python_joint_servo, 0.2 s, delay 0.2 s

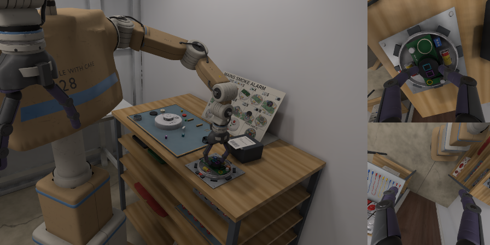R joints 151 41 -114 121 -84 47 73, 291 -288 464, 0 0 -100, 0 100 0, 126, tips 0 -74 146, 0 74 147. L joints 71 42 -106 69 -58 -3 -19, 403 389 47, 0 0 -100, 73 68 0, 41, tips 0 28 146, 0 -29 146. Torso joints 677. Base. Camera 666 -552 707, -36 82 -45, 90 43 5
right.servo_j([2.632, 0.714, -1.997, 2.116, -1.466, 0.816, 1.274])
right.gripper.move(0.126)
right.move_thumb(0.000, -0.074, 0.146)
right.move_index(0.000, 0.074, 0.147)
left.servo_j([1.246, 0.731, -1.844, 1.208, -1.020, -0.059, -0.326])
left.gripper.move(0.041)
left.move_thumb(0.000, 0.028, 0.146)
left.move_index(0.000, -0.029, 0.146)
torso.move(0.677)
base.move(0.000, 0.000, 0.000)

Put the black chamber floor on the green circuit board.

left.servo_j([1.245, 0.738, -1.844, 1.214, -1.017, -0.062, -0.326])
left.gripper.move(0.026)
left.move_thumb(0.000, 0.013, 0.141)
left.move_index(0.000, -0.006, 0.139)
